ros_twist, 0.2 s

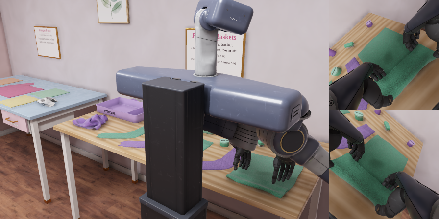R 455 -86 59, -31 6 -95, 94 17 -30, 56, tips 15 11 124, 21 82 125, 4 83 126, -12 83 122, -28 85 109. L 455 73 60, -31 -5 -95, -94 17 30, 56, tips 15 -11 124, 21 -82 125, 4 -82 125, -13 -83 122, -27 -84 109. Base. Camera -668 -458 751, 71 62 -32, 65 -76 -2

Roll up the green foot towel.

right_twist: {linear: {x: -0.004, y: 0.000, z: 0.019}, angular: {x: 0.01, y: -0.30, z: 0.00}}
right_gripper: {position: 0.056}
right_thumb: {thumb_x: 0.000, thumb_y: 0.000, thumb_z: 0.000}
right_index: {index_x: 0.000, index_y: 0.000, index_z: 0.000}
right_middle: {middle_x: 0.000, middle_y: 0.000, middle_z: 0.000}
right_ring: {ring_x: 0.000, ring_y: 0.000, ring_z: 0.000}
right_little: {little_x: 0.000, little_y: 0.000, little_z: 0.000}
left_twist: {linear: {x: -0.002, y: 0.000, z: 0.020}, angular: {x: 0.01, y: -0.30, z: 0.00}}
left_gripper: {position: 0.056}
left_thumb: {thumb_x: 0.000, thumb_y: 0.000, thumb_z: 0.000}
left_index: {index_x: 0.000, index_y: 0.000, index_z: 0.000}
left_middle: {middle_x: 0.000, middle_y: 0.000, middle_z: 0.000}
left_ring: {ring_x: 0.000, ring_y: 0.000, ring_z: 0.000}
left_little: {little_x: 0.000, little_y: 0.000, little_z: 0.000}
cmd_vel: {linear: {x: 0.000, y: 0.000}, angular: {z: 0.00}}
